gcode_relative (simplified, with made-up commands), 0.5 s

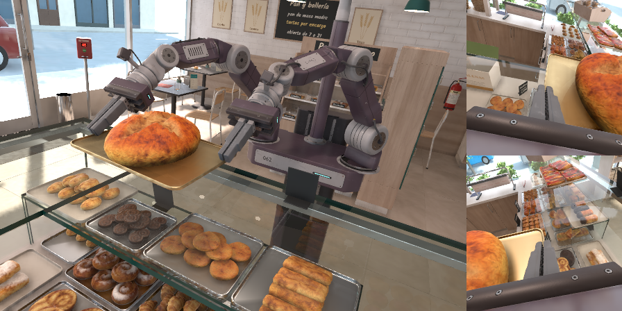R 720 -339 138, 84 -4 -54, -4 -100 0, 2. L 641 -39 137, 86 -3 -51, -4 -100 0, 2. Camera 1183 241 400, -82 -40 -40, -48 87 10

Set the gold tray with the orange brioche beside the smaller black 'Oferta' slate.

T1 G91 G1 X24.0 Y102.8 Z9.9 A-0.2 B-0.3 C-1.0 S0.0
T2 G91 G1 X29.8 Y105.0 Z11.0 A-0.1 B0.0 C-0.9 S0.1
